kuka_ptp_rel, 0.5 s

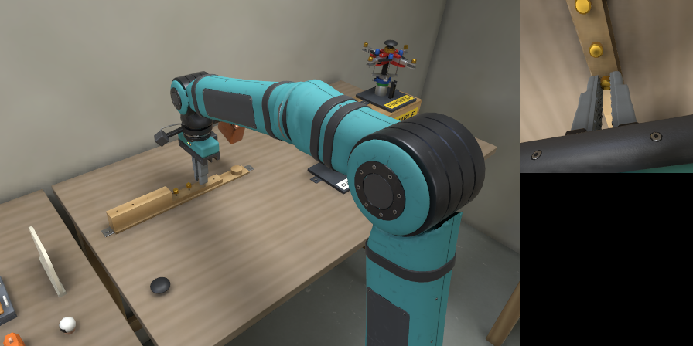R joints 5 6 100 0 74 87, 706 -58 890, 0 0 -100, 100 -4 0, 10. Camera 0 378 1499, 60 -54 -59, -66 -76 2

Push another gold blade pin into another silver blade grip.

PTP_REL {A1 0.70, A2 -1.05, A3 -5.89, A4 0.00, A5 6.94, A6 -0.69}
GRIP(0.0)
